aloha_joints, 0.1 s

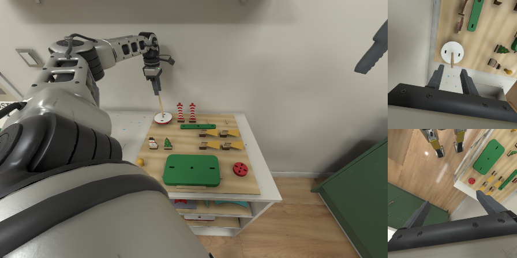R joints 147 14 -105 84 -36 98 -114, 341 -21 462, 0 0 -100, 0 100 0, 110. L joints 119 75 -123 55 -82 90 -68, 395 633 206, 0 0 -100, -72 -70 0, 40. Torso joints 440. Base. Head 46 42. Camera 98 60 500, 52 54 -67, 72 -69 0
[2.080, 1.311, -2.143, 0.960, -1.427, 1.578, -1.185, 0.36, 2.557, 0.244, -1.831, 1.466, -0.633, 1.708, -1.984, 1.00, 0.440, 0.000, 0.000, 0.000, 0.804, 0.732]

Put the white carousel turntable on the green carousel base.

[2.046, 1.310, -2.145, 0.959, -1.414, 1.544, -1.185, 0.36, 2.556, 0.243, -1.831, 1.464, -0.632, 1.708, -1.984, 1.00, 0.440, 0.000, 0.000, 0.000, 0.803, 0.731]
